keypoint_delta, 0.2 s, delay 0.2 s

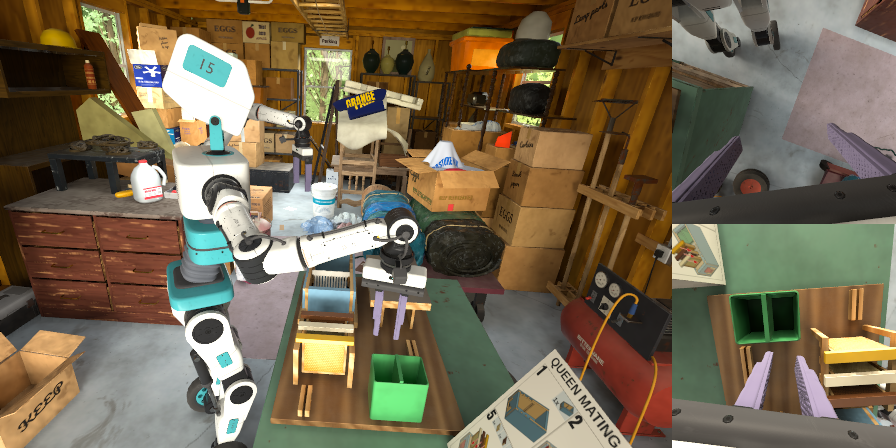R 141 515 650, 0 100 2, -97 -1 24, 34. L -129 422 1495, 0 100 0, -44 0 90, 128. Base. Camera 689, 2 37 93, 100 -5 0

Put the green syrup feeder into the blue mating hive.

R522515445504500508501501486 L500500500 B500500500
